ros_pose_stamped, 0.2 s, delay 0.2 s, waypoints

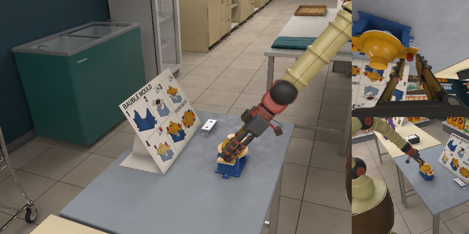R 587 233 107, 59 20 -79, -33 94 -1, 32. Camera 315 1196 746, 39 -81 -45, -91 -40 -6
pose: {position: {x: 0.5868, y: 0.2326, z: 0.1073}, orientation: {x: -0.160, y: 0.931, z: 0.051, w: 0.323}}
gripper: {position: 0.0318}

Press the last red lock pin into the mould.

pose: {position: {x: 0.5720, y: 0.2271, z: 0.1579}, orientation: {x: -0.158, y: 0.930, z: 0.058, w: 0.326}}
gripper: {position: 0.0649}
